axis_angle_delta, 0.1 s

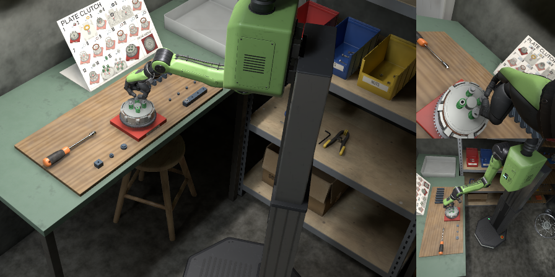R 489 -249 963, 0 0 -100, 96 -27 0, 0, tips 18 35 106, 19 56 108, 7 45 63, -10 42 56. Base. Camera -66 1304 2317, 13 -71 -69, -98 -21 4

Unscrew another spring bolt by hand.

position: 0.0 0.0 0.0; gripper: 0.1; thumb: 0.0 -0.2 0.0; index: 0.0 0.4 0.0; middle: 0.0 0.0 0.2; ring: 0.0 -0.1 0.2
base: 0.0 0.0 0.0
